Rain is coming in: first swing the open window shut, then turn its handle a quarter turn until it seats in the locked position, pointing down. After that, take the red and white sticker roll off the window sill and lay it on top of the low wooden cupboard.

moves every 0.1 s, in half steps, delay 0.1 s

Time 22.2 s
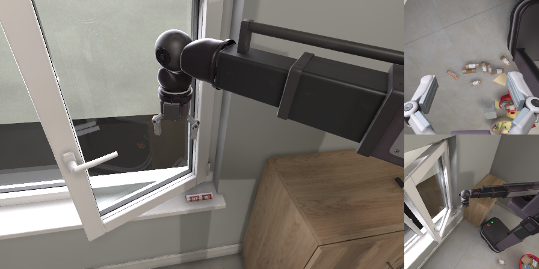C537 R492592368501600500599499488070e513543356

hold
R499500502502496497500
R496500502508492493496
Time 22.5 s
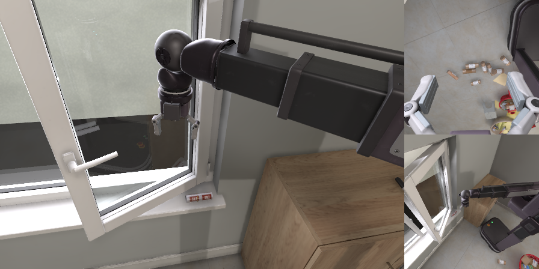C537 R491592368501600500599499489070e513543356

R490498503514486488500
R488496503519482484497
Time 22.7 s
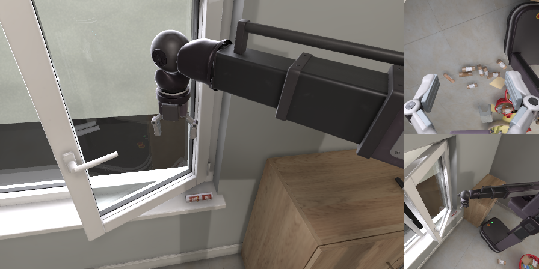C537 R491592368505600506600495494066e510543354

R486492505522478481500
R485490506523476479497
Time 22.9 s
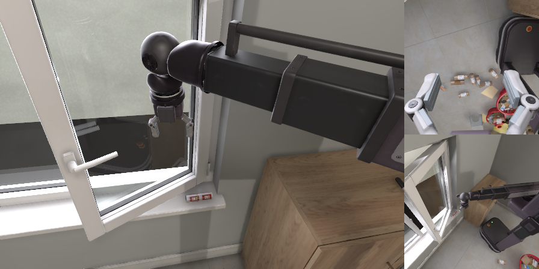C537 R489591369511598514599488501064e506543351

R481488506524476481500
R480484507523476482497
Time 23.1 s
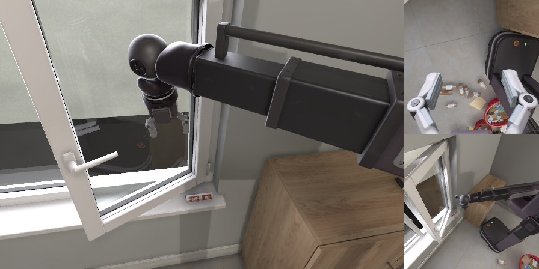C537 R487590370517596524598481509062e502543347

R480482507522476481500
R480480507523476479500
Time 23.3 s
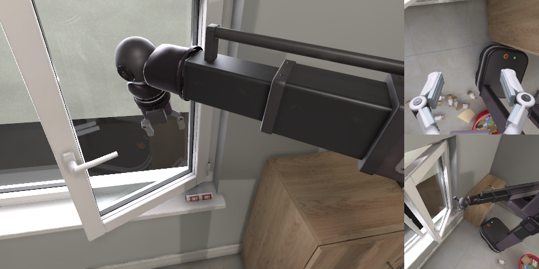C537 R485588370521592533595473516059e498543344

R478478506523476479500
R475476507522474481495
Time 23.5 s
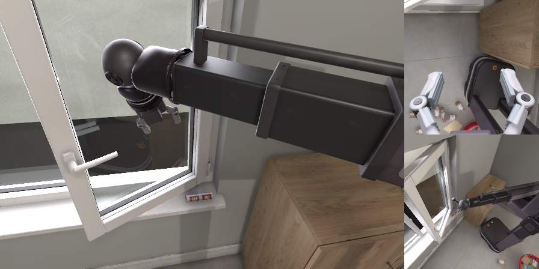C537 R482586371524587543591464521059e494543341

R472472507522474481500
R474470508523476482496
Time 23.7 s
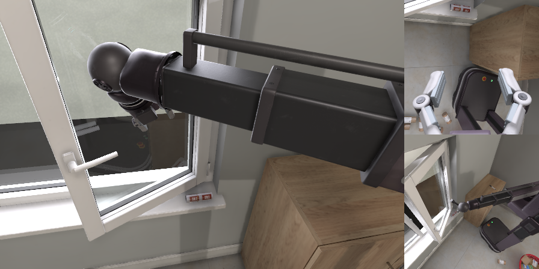C537 R480583372525581552586456527054e491543338

R472470507523476482500
R471468506522476481500
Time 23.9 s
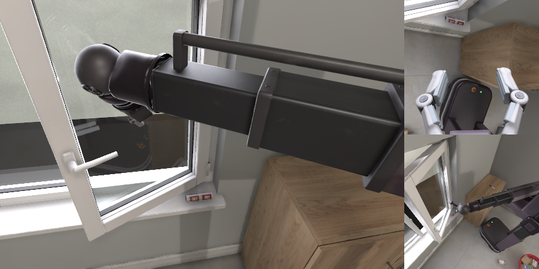C537 R477580372525575561580448531051e488543335

R470466507523476479500
R470466507523474479500
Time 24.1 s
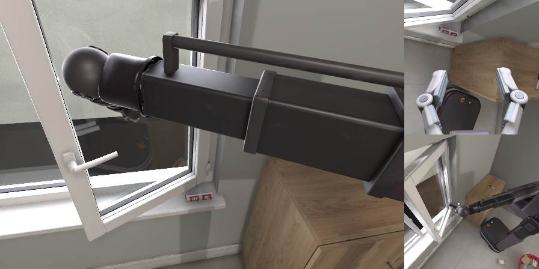C537 R473576373525567570573440533051e485543332

R470464507522474481500
R468464506522476481500
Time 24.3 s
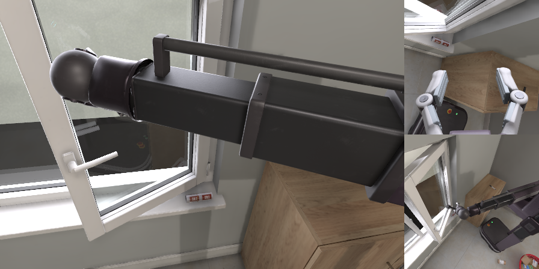C537 R470572374522560577565432534051e483543330

R465462507522476481500
R467462508524476481500
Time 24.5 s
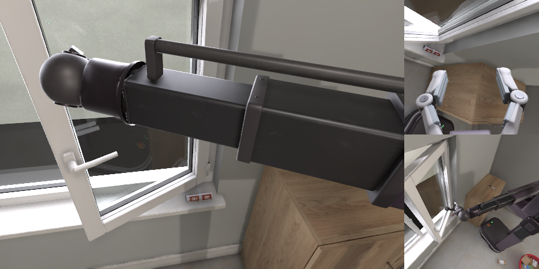C537 R466568374519552583556425534051e481543328

R467460508524476481500
R466460505522476481500
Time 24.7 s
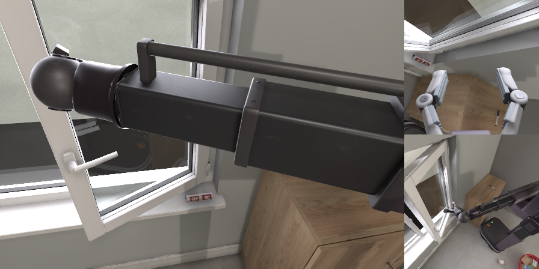C537 R462564375515543589548418531051e480544326

R466460505522476481500
R465460507523476479500
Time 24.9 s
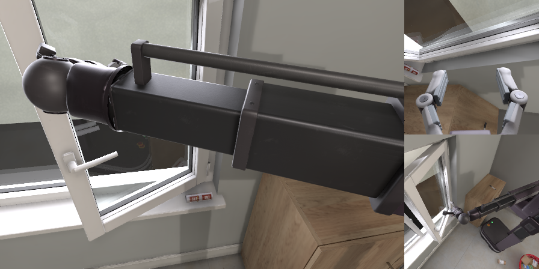C537 R459560376509535593539412529051e479543325

R465460507523476479500
R465462507524476481500
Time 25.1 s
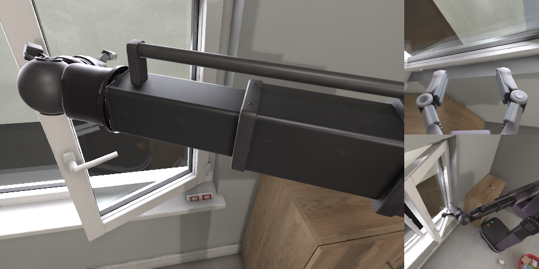C537 R455556376503526596529407524051e478543324

R466462505523476479500
R466462505523478479500
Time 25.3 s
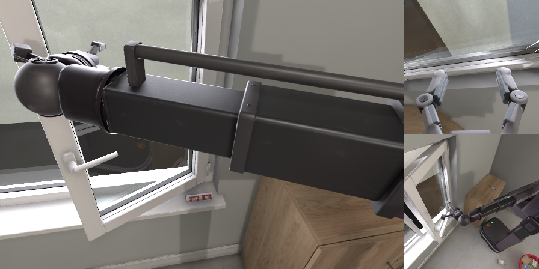C537 R451552377496518598520404518051e478543323

R468462503523478479500
R468466503523476479500
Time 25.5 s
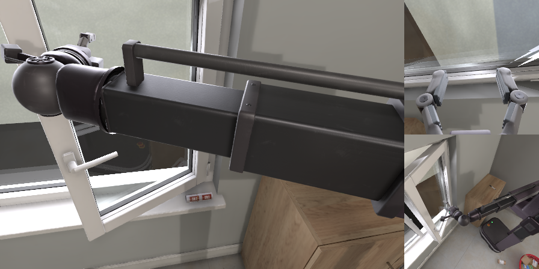C537 R447548377489510599511401511051e477543324

R473472503520480483500
R479478502517484488500
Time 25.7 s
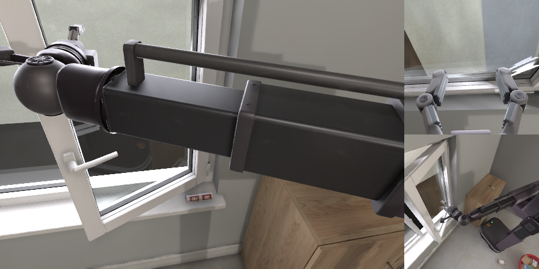C537 R444545377482504598503400505051e478543324

R486486502510490493500
hold
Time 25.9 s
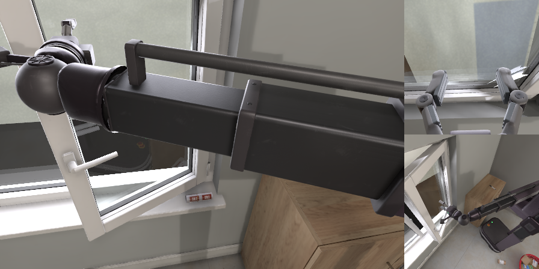C537 R442543377478501598500400501051e478543324

hold
hold
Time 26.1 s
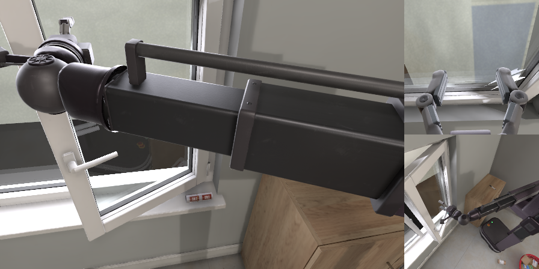C537 R442543377478500598500400500051e478543324

R502502501
R502508501
R500514500e500516500
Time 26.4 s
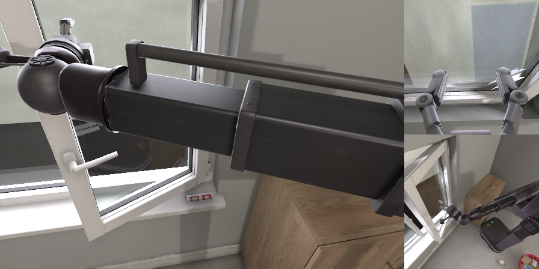C537 R443544378478500598500400500051e478544325

R500522500e500522500
R500530500e500530500
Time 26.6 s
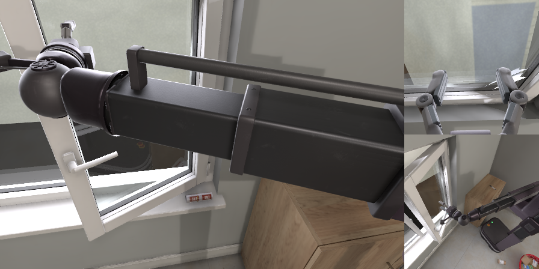C537 R442546377478500598500400500051e478546324

R500538500e500538500
R500542500e500542500
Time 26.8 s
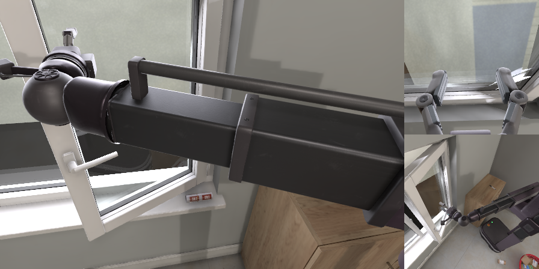C537 R442550377478500598500400500051e478550324

R500548500e500542500
R500554500e500544500
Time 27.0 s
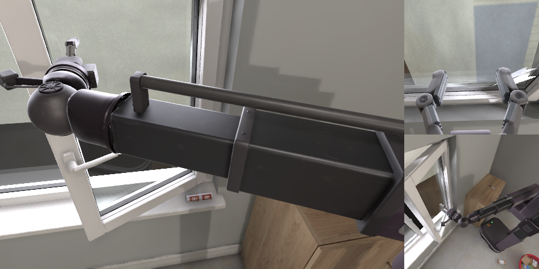C537 R442555377478500598500400500051e478555324

R500556500e500544500
R502554501503500500500e500544500
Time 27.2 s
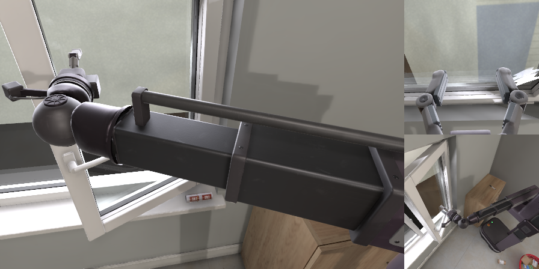C537 R442561377478502597500400502051e478560324

R502552501e502544501
R500550500e500544500
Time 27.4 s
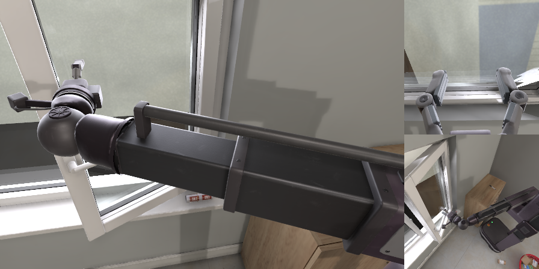C537 R443566377478502597499400502051e478565324

R500552500e500544500
R500550500e500544500
